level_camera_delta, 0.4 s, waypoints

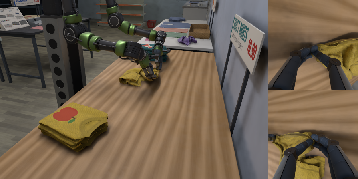R 106 433 1037, 45 87 21, -14 29 -95, 0, tips 0 -8 145, 12 3 147, -12 4 146. L 168 483 1287, 1 90 -43, -36 -40 -84, 0, tips 0 3 144, 12 5 144, -12 -6 146. Base. Camera 504, 0 45 89, 100 0 0

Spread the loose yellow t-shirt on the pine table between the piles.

R503521510501500500500t500533478i500473484m500475485 L500500500500500500530t500523501i500472502m500480500 B500500500
